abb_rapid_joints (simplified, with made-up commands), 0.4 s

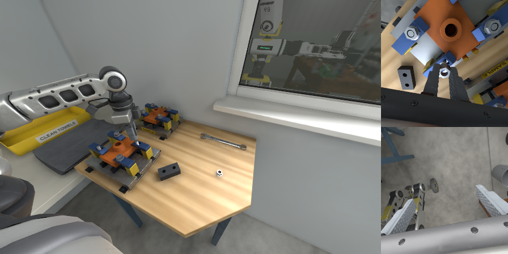R joints 117 100 -94 124 -81 111 -150, 269 -419 206, 0 0 -100, -7 -100 0, 110. L joints 53 84 -47 115 89 -98 156, 353 391 133, 0 0 -100, 81 59 0, 18. Torso joints 429. Base. Camera 118 37 455, 71 34 -61, 43 -90 0
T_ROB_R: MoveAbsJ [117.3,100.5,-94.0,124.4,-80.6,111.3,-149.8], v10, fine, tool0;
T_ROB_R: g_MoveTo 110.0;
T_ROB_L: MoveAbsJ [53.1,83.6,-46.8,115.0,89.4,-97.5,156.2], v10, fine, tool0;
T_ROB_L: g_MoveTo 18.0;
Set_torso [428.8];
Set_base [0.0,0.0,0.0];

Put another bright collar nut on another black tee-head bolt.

T_ROB_L: MoveAbsJ [51.0,83.4,-48.1,115.2,87.7,-94.5,156.3], v50, fine, tool0;
T_ROB_L: g_MoveTo 0.5;
Set_base [-0.2,0.0,0.0];
